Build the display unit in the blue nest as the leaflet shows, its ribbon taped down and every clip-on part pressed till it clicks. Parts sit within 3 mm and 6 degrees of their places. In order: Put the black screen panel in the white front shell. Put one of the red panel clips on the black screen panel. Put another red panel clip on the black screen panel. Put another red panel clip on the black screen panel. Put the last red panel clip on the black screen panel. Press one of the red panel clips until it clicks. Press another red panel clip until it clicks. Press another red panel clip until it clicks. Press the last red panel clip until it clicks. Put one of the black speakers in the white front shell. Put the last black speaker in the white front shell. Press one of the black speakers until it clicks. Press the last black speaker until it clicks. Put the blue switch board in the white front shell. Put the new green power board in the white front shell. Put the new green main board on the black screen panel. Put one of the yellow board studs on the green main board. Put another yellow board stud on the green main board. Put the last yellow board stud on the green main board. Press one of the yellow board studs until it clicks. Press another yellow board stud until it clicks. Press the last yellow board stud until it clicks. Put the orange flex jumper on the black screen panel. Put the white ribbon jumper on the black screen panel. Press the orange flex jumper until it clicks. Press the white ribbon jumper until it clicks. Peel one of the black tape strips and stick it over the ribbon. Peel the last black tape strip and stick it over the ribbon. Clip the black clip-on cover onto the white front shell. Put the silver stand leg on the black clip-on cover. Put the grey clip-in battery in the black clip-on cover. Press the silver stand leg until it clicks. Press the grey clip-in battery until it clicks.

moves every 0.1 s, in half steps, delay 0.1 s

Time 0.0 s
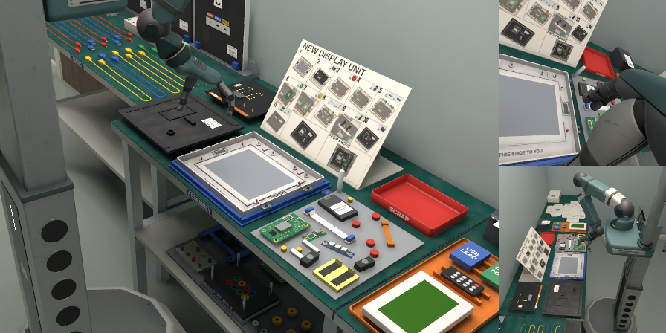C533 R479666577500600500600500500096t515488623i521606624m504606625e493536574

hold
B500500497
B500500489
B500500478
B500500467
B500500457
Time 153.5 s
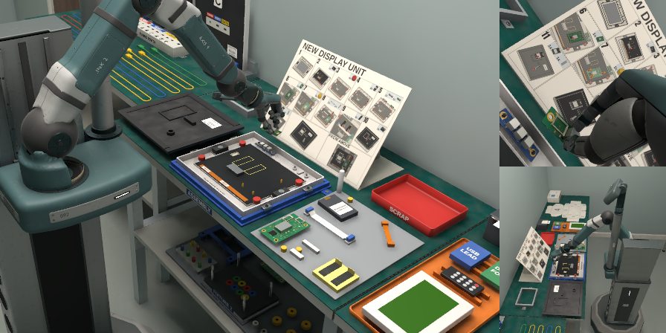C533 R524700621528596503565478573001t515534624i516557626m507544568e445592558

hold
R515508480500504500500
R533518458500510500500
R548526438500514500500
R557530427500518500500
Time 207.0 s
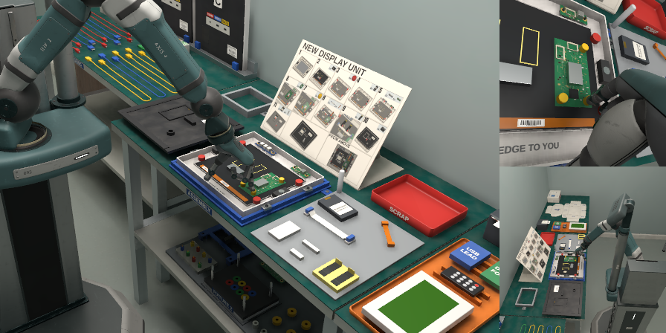C533 R496713568476597500597524500072t515488623i515606623m506543574e423590564

R506494502499498506500i501498501
R529480519500496504500
R552472535499492506500
R569484547500490504500i500503499
R571498552501490503500
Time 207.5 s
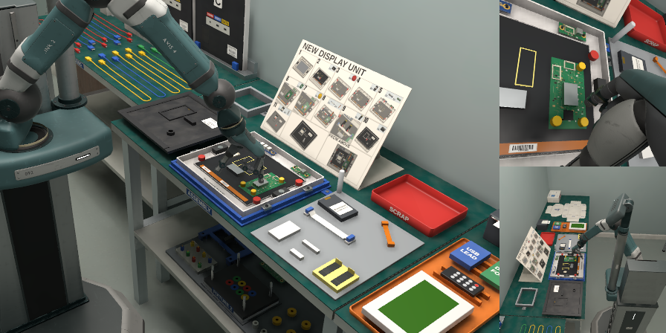C533 R506709575475597498597525505071t515488623i516604624m506543574e426592567

R557500544499492502500
R539500530
R520506515501498498500
R504512506
R499512502
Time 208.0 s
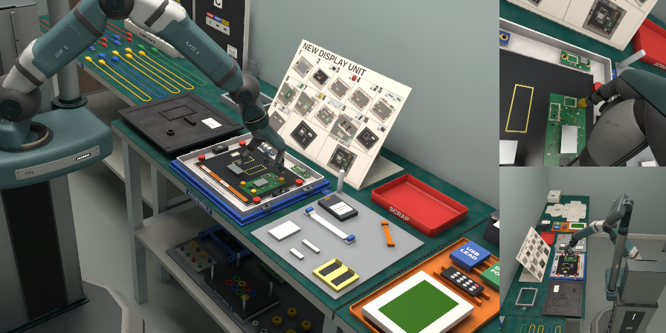C533 R516710581474597497596526509071t515488623i516605624m506543574e432598570

R500512500500500500500
R496518498500500504500
R493526497499502508500
R490534493499502513500
R487544490497502516500
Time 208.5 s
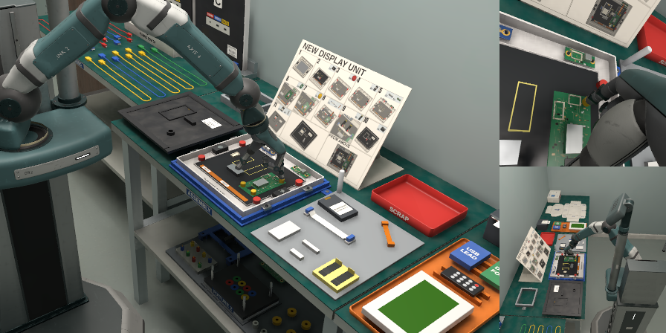C533 R515712581473596498596527509073t515488623i516608623m506543574e434600570

R489546491i499497501
hold
R491544492498500519500i499495502
hold
R492538492t500510501i500491503
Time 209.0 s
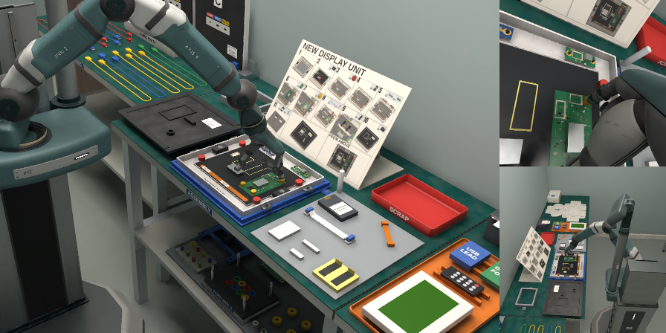C533 R515713582475597498596525509073t515488623i515608623m506543574e433599570

R498518495499500513500t500517502i500486503
R509494495498500504500t500516501
R533480479500504500500t500512500i501486502
R560474460500506496500t500511500i500486501
R587484444499508491500t500514500i500488500
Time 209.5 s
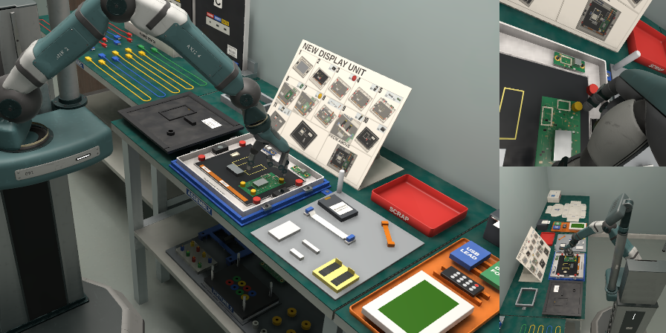C533 R522709578479598498598521507045t515508624i515592626m506543574e434600568

R602494433499508487500t500517500i500488500
R608498431498508484500i500490500
R608500431497506481500t500508500i500488500
R604502434497506481500t500501500i500488500
R598506439497506481500t500502500i500494500
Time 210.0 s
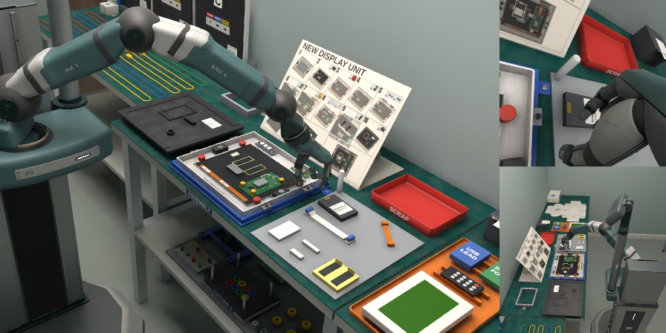C533 R551709560492600497600508500019t515524625i515573626m506543574e446617561

R572518454497504486500t500499500i500497500
R544528469498502490500t500504499i500496499m500500499
R521520485t500500499i500498500m500500501
R506506496500500496500t500504499i500495499m500500499
Rm500500498
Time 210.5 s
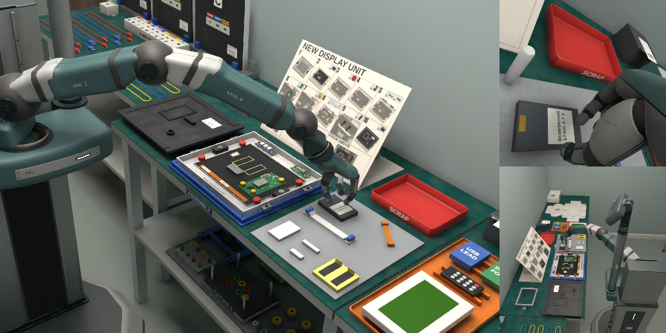C533 R563713553499600496600501498015t515526624i515568625m506543574e452630558

Rm500500497
Rt500498501i500501501m500500501 B501500500
Ri500502501 B509500500
B523500500
B538500500
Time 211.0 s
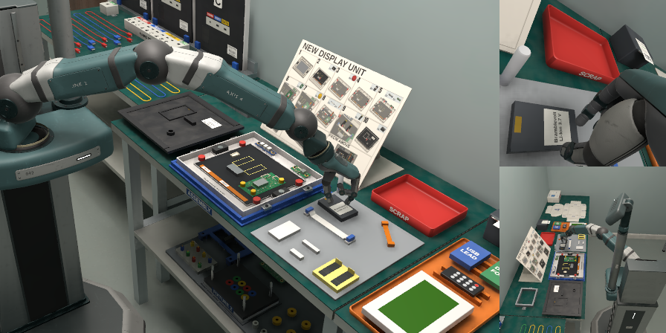C533 R565713550500600496600500498015t515526624i515568626m506543573e454629554

B548500500
B553500500
R500500500 B553500500
B548500500
B537500500
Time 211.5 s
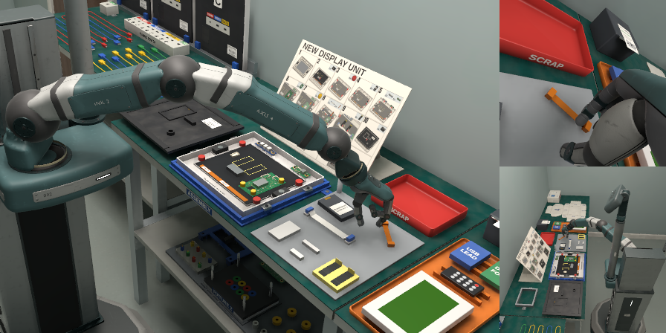C533 R583713528500600496600500498015t515526625i515568626m506543574e471629533

B522500500
hold
hold
hold
hold
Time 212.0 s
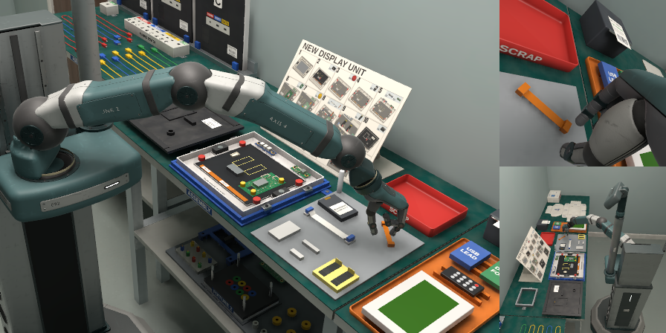C533 R586713524500600496600500498015t515526625i515568626m506543574e474629529

hold
hold
R521518502
R540536502
R530540502
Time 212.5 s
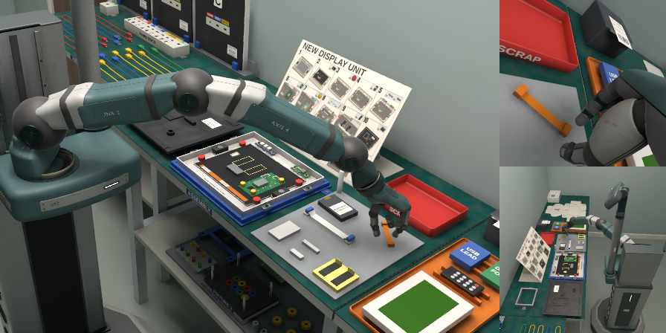C533 R590717524500600496600500498015t515526625i515568626m506543574e477639529

R510530502
R500514500
hold
hold
R497500501
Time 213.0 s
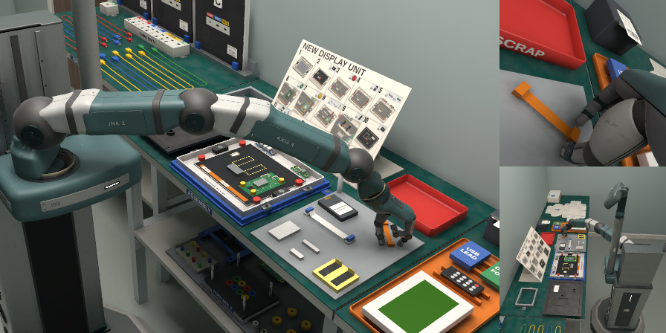C533 R591721524500600496600500498015t515526625i515568626m506543574e478644529

hold
R500500500
hold
Rt500506500i500494500
hold
Rt500506500i500494500
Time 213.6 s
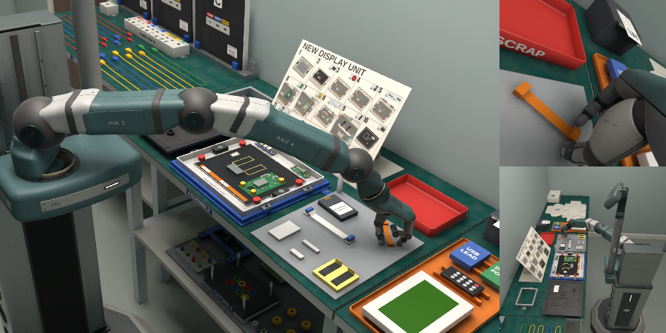C533 R591721524500600496600500498009t515529625i515564626m506543574e478643529

Rt500505500i501493500
Rt500505500i501493500
Rt500505500i501492500
Rt500503499i501494498
Rt500506498i501492497m500500497
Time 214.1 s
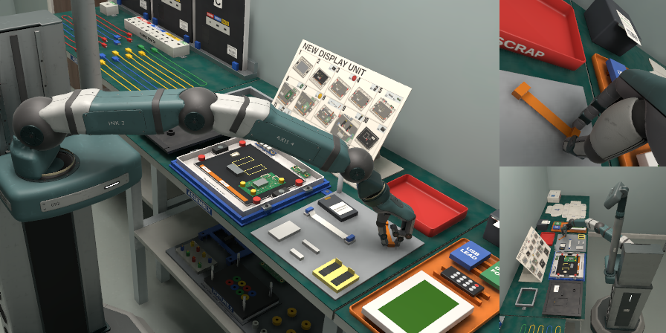C533 R591721524500600496600500498004t515533625i516560627m506543574e478643529

R498502499502502501500
R494500498509512499500m500500497
R489500495518524499500m500500497
R486498496523532497500
R486500496526536496500t501506498i501494498m500500497
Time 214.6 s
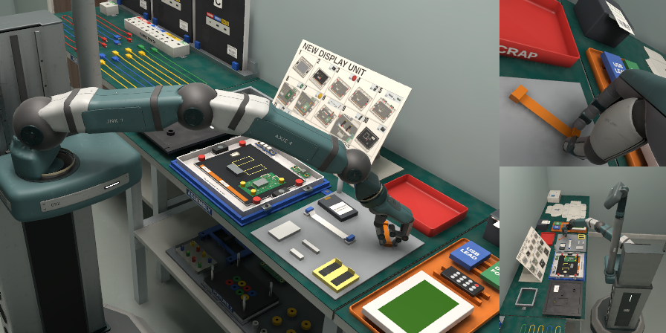C533 R590721524502600507598500482004t515533625i516559626m507543569e477639528

R486500496527536494500
R486500498525534491500m500500497
R485500500526534489500
R485500500527534488500
R487502501527532483500
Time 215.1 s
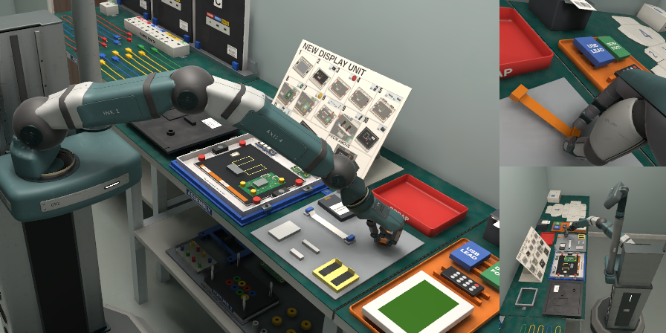C533 R586721525517594530587500451004t515533624i516560626m507544566e474629527

R487502501528530481500
R486504503528528481500
R488504503526526479500
R488504503526524474500
R488504503527522472500
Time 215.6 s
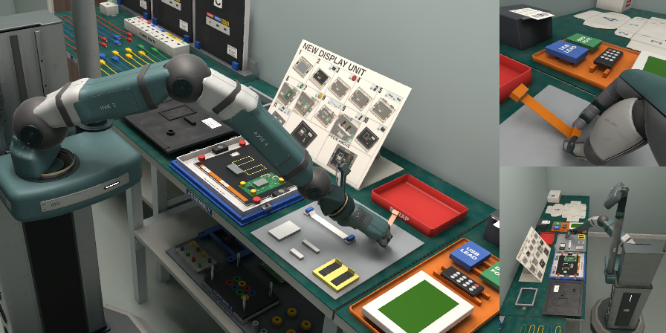C533 R584721526544578544571499430004t515533624i516560626m507544566e472624527

R490504502524518475500
R492504503520514478500
R495502502513508486500
hold
hold
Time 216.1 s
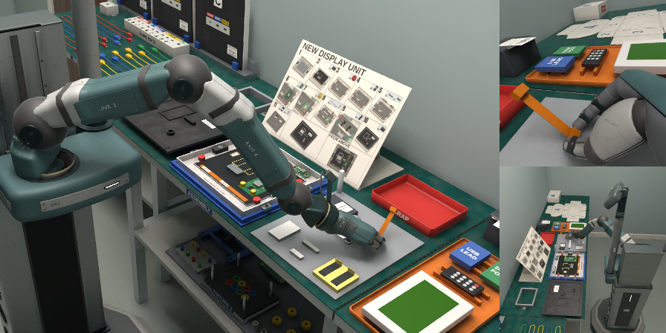C533 R583721527561563549563500422004t515533624i516560626m507544566e473625527

Rt501504499i501495499m500501500
Rt500501500i500498500m500501500
R501498498t500499500i500501500m500499500
Rt500497500i500503500m500499500
R500498500t500495500i500505500
R500494500t500483500i499518499m500500502
